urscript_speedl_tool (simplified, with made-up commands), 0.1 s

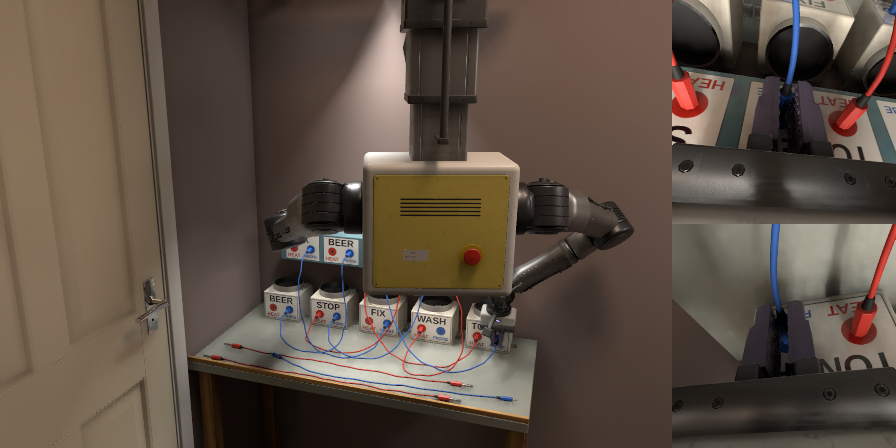R 464 783 1604, 7 98 19, -94 0 35, 10. L 156 572 1753, 5 99 11, -94 0 35, 11. Base. Camera 838, 0 26 97, 100 1 0

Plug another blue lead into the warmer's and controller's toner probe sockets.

right: speedl(in_tool([0.000, 0.000, 0.000, 0.00, 0.00, 0.00]), a=5)
right: rq_move(197)
left: speedl(in_tool([0.000, 0.000, 0.000, 0.00, 0.00, 0.00]), a=5)
left: rq_move(185)
set_base([0.000, 0.000, 0.00])
